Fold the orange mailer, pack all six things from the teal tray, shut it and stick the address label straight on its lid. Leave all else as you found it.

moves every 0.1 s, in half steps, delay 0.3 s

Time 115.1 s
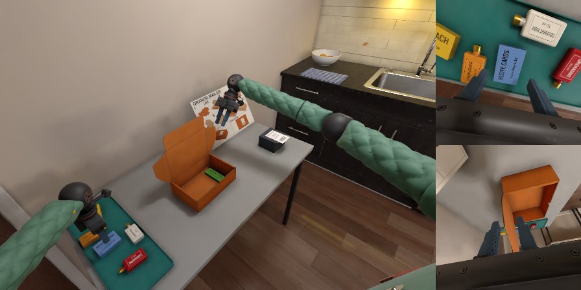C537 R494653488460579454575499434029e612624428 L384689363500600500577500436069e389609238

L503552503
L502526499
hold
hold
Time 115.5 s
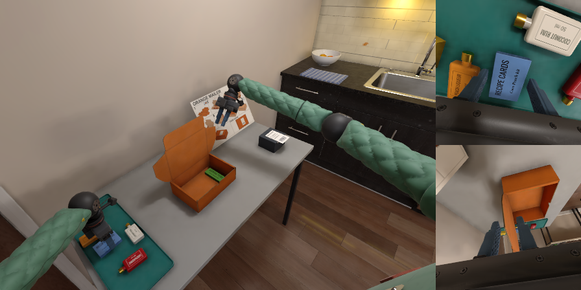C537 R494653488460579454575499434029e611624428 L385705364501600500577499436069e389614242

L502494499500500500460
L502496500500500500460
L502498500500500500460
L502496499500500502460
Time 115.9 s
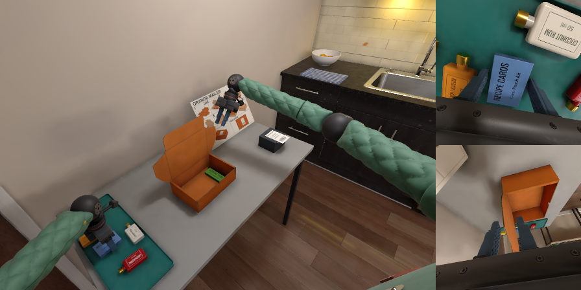C537 R495653488459579454575500434029e612624428 L385705364500600500577500436069e389614242

L502496499500500502490
L502496499500500500490
L502498499500500500490
hold
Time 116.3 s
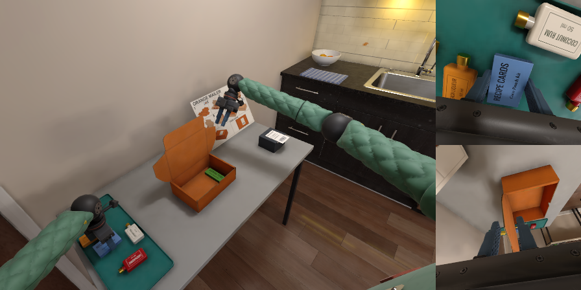C537 R494653488460579454575499434029e612624428 L385705364500600500577500436057e389614242

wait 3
L506442501500504500500e499486514
L515394506500514500500e498474508
L548396516501542502500e498480516
L580430528500572502500e498492541
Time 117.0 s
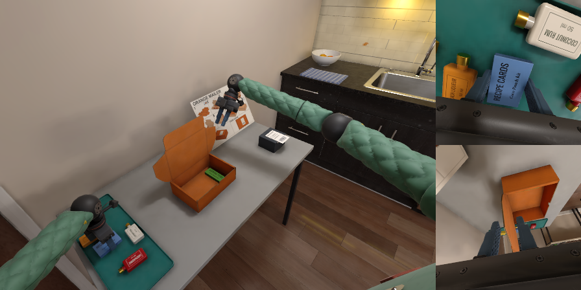C537 R494653488460579454575499434029e612624428 L385705364501600499577499436057e389613241

L592458535500584502500e498498557
L596470538500588502500e498496557
L594476536500588502500
L596472538500588502500
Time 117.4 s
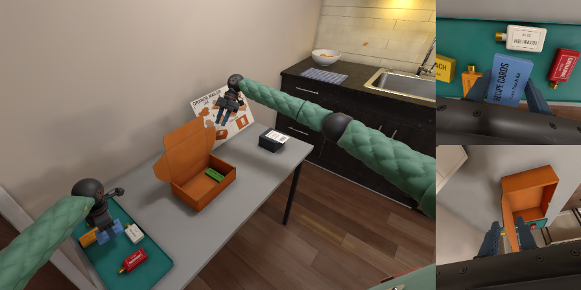C537 R495653488459579454575499433029e612624428 L394687368499600500554501416057e388609242

L603474549500586502500
L605476559500578502500e507502597
L605484574500562500500e513500614
L600490585500544500500e520504627
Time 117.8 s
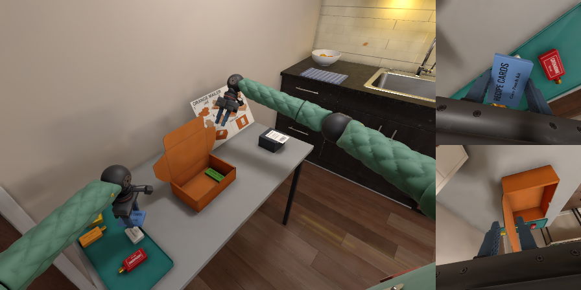C537 R494653488460579454575499434029e612624428 L417681377498600501482501402057e389608256

L595496592498526500500e527508632
L590498595499514498500
L585500596500510498500
L587500598500508498500
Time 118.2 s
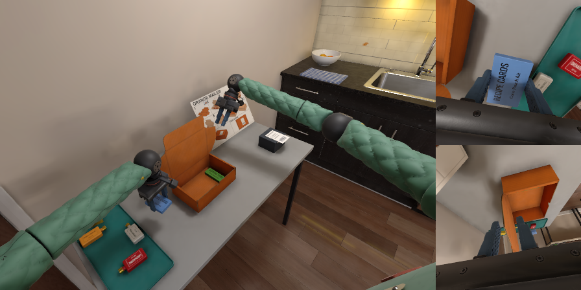C537 R495653488459579454575499434029e612624428 L440679394498600501443500418057e393608281

L587500598500508500500
L585500598500508500500e560510622
L585500598500508498500e568512622
L582500593500508498500e570510615
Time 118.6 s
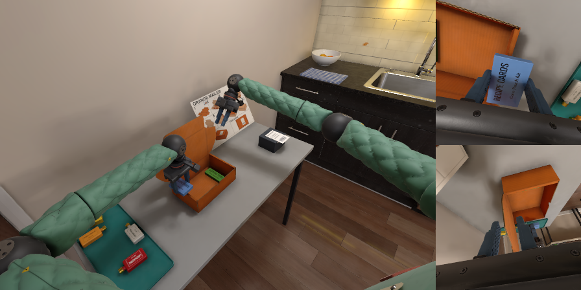C537 R494653488460579454575499434029e612624428 L458680415500600500437500422057e402610306

L550502554e548514572
L518496517502502500500
hold
hold
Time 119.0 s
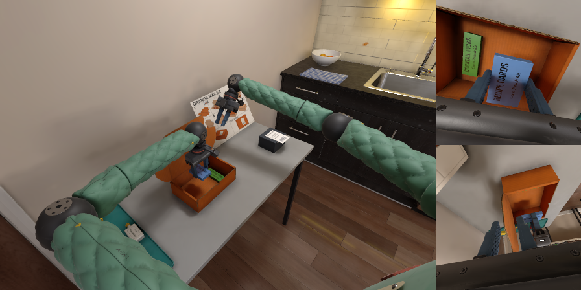C537 R495653488459579454575499434029e612624428 L476681435500600499432500426057e414610326

hold
hold
L501498502
hold
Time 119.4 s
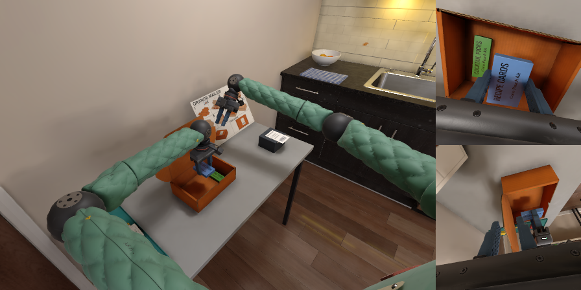C537 R495653488459579454575500434029e612624428 L476680435500600500432500427057e414610325

L500498498
hold
hold
hold
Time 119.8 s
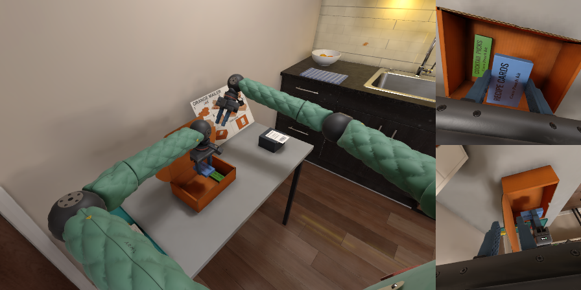C537 R495653488459579454575499434029e612624428 L476681436500600500432500427057e414610326

L502540499
L504582501
L502596499
L502580499
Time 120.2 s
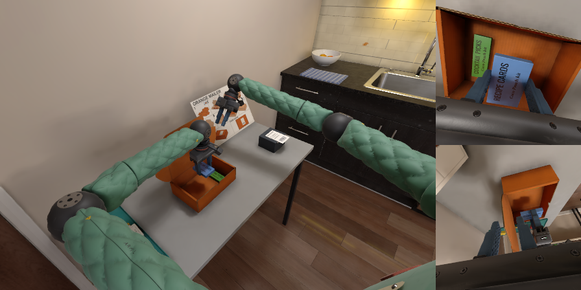C537 R495653488459579454575499434029e612624428 L476681436500600500432500427057e414611326

L500560498
L502544499500500500511
L503522497
L502506499
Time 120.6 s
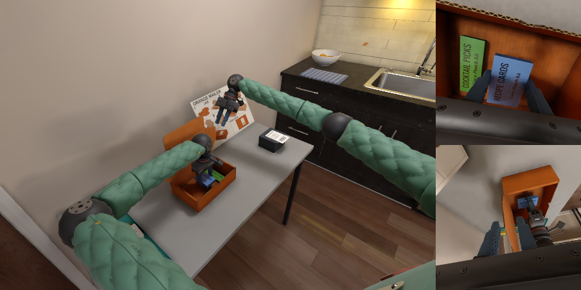C537 R494653488460579454575499434029e612624428 L476701436500600500432500426057e416621327

hold
hold
hold
hold
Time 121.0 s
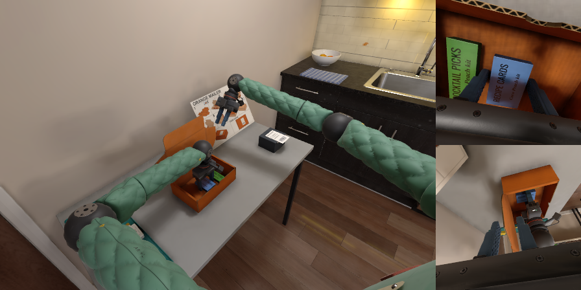C537 R495653488459579454575499434029e612624428 L476706436500600500432500426068e417623327

hold
L503494497
hold
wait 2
L505444497
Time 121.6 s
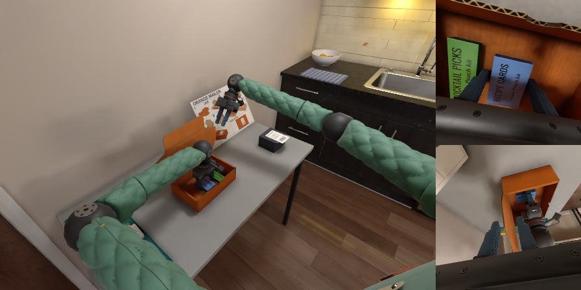C537 R495653488459579454575499434029e612624428 L476706436500600500432500426068e416623327

L506390493
L498368483
L485388469500500502503e484452483
L457432442501502502500e467468452
L431474415501502502506e452486422
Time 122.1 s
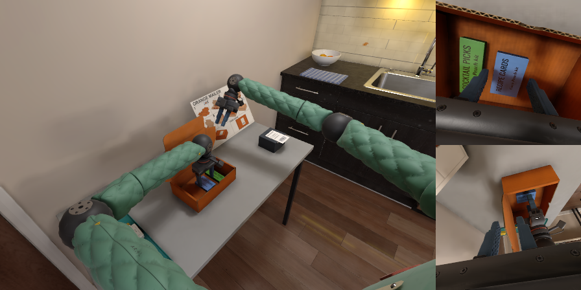C537 R494653488459579454575499434029e612624428 L477691435500600500432500427068e414615325

L413498402501502502500
L415498402501502502503
L417496403
L419498403501500502503
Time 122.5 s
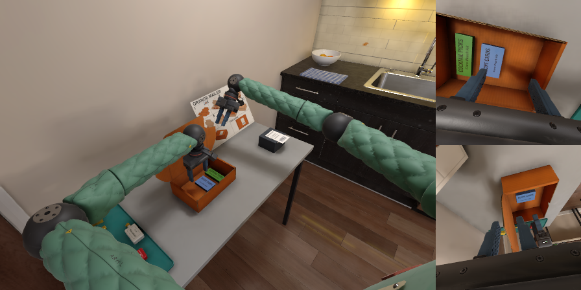C537 R495653488459579454575500434029e612624428 L468679424499600501432500427074e406609313

L417498403501502502500
L417498405501502502500e474498397
L407500419501504502500e482492409
L396504437500506502503
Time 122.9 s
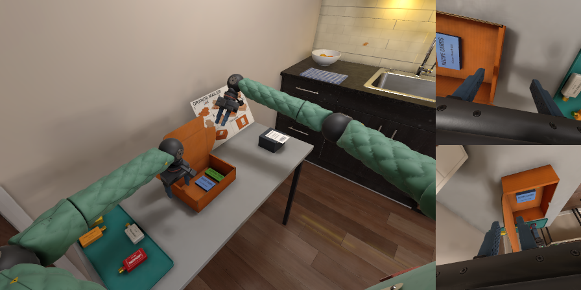C537 R494653488459579454575499434029e612624428 L446680400497600503431500428080e393609281

L386508463498508501500
L377510488498510500500
L378512509498512500500
L380512517498512500500
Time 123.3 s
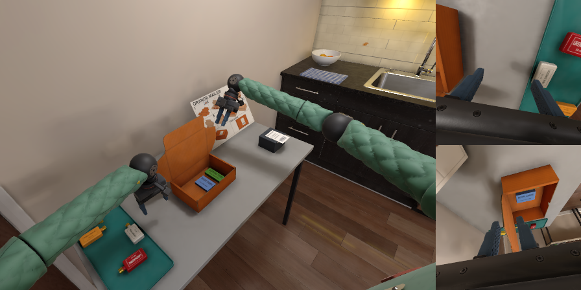C537 R495653488459579454575499433029e612624428 L424681385496600504428500431083e389607261

L377510521498512500500e503504536
L377510521498512500500
L379508521498512500500
L381512522498512500500
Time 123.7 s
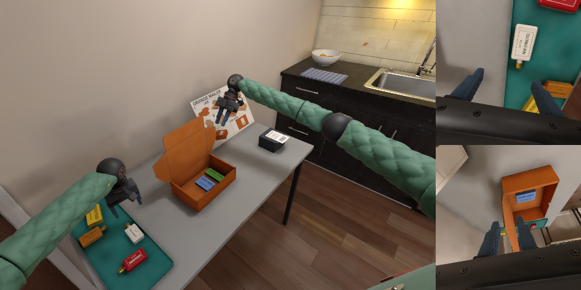C537 R494653488460579454575499434029e612624428 L397684387498600503422500437083e389608260

L377510523498512500500
L387510521498510500500
L431504514
L480498505500502502500
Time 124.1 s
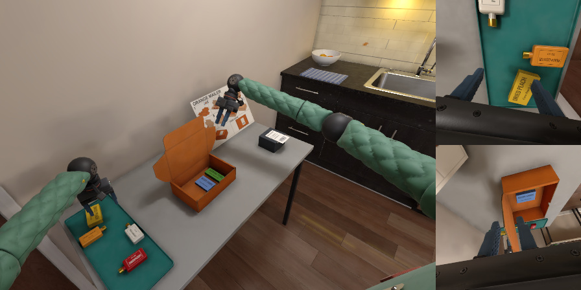C537 R494653488459579454575499434029e612624428 L369688392500600501417500445083e390610269

hold
hold
hold
hold
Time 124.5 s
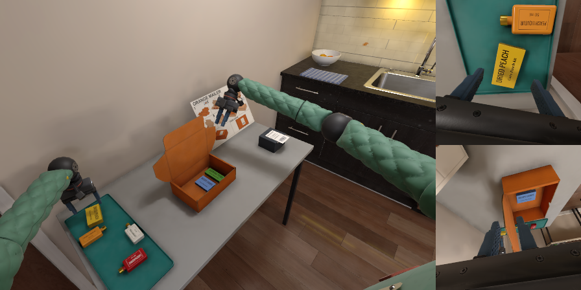C537 R494653488460579454575499434029e612624428 L357689395501600500415500448083e391611273

L501498502
hold
L504496501
hold
